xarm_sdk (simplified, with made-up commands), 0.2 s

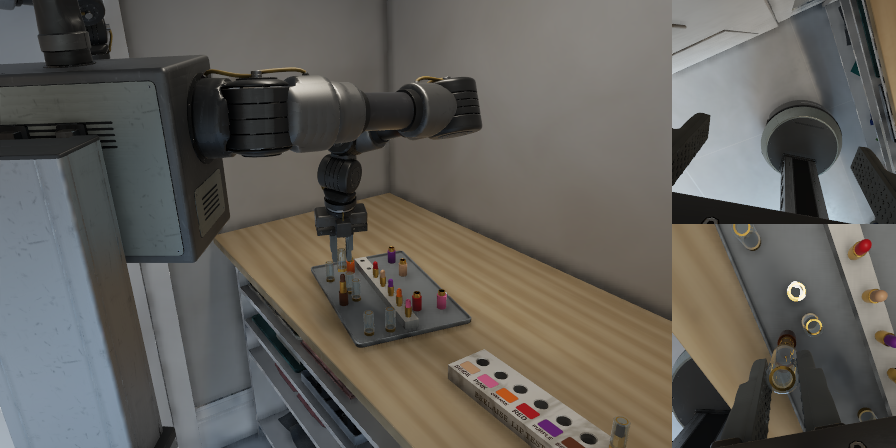R 423 -326 133, 17 5 -98, 25 -97 0, 21. L 578 257 435, 0 0 -100, 0 -100 0, 110. Camera -712 -467 675, 92 12 -38, 11 -99 -5
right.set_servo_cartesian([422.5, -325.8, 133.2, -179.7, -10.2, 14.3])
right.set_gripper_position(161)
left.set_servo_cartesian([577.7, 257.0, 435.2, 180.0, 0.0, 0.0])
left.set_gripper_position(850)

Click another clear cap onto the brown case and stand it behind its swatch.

right.set_servo_cartesian([421.3, -326.2, 123.5, -179.8, -10.2, 14.3])
right.set_gripper_position(3)
left.set_servo_cartesian([578.1, 257.4, 434.8, 180.0, 0.0, 0.1])
